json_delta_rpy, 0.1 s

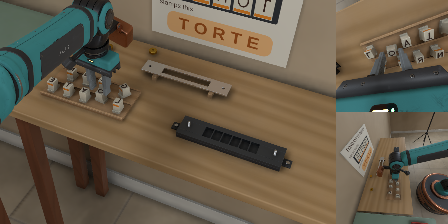R 698 1 57, 0 0 -100, 19 98 0, 34. Camera -122 -441 897, 67 21 -71, 32 -95 2

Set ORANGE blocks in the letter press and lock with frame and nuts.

{"arm": {"position": {"x": 0.0, "y": -0.1, "z": -3.9}}}
